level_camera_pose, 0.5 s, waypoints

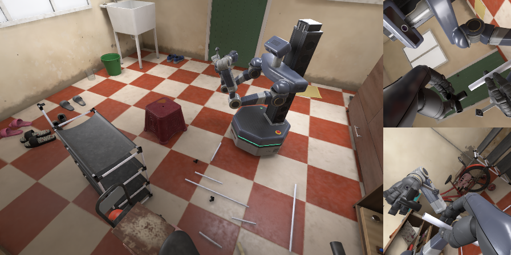R 276 643 1412, 67 -7 -74, -73 6 -68, 7, tips 15 34 124, 24 54 125, 6 57 125, -10 43 56, -22 42 51. L 277 544 1388, -21 12 97, -98 4 -21, 7, tips 15 -34 124, 24 -58 126, 7 -55 126, -10 -43 56, -22 -42 51. Base. Camera 1392, 1 67 74, 100 -1 0
R569661603567493426427506432007t500500500i500500500m500500500r500500500l500500500 L569636597479512597402504479007t500500500i500500500m500500500r500500500l500500500 B500500500

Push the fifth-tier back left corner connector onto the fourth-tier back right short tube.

R569661603567493426427506432000t502521492i497488494m500493497l501499500 L571638599480512597403507479000t502480493i496516494m499507496r499501501l501501501
